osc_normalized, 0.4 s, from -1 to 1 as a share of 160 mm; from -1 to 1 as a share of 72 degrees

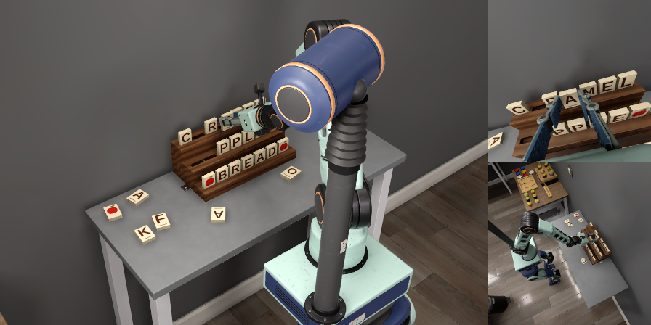R 621 -116 167, 86 3 -50, 2 -100 -1, 39. Base. Camera -667 789 1245, 63 -47 -62, -59 -80 0

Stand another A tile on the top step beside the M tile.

[0.000, 0.000, 0.000, -0.001, -0.003, 0.000, 0.24, 0.000, 0.000, 0.000]
